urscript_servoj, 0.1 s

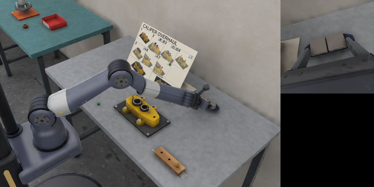R joints 31 69 45 60 35 101, 774 -296 43, 79 10 -60, 12 -99 -1, 100. Torso joints 495. Base. Camera -194 -954 1043, 49 59 -64, 77 -63 0
servoj([0.5358, 1.2120, 0.7883, 1.0477, 0.6065, 1.7573])
rq_move(24)
set_torso([0.495])
set_base([0.000, 0.000, 0.0000])

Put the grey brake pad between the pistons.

servoj([0.5711, 1.0647, 1.0127, 1.1668, 0.5906, 1.6033])
rq_move(54)
set_base([0.000, 0.000, 0.0001])
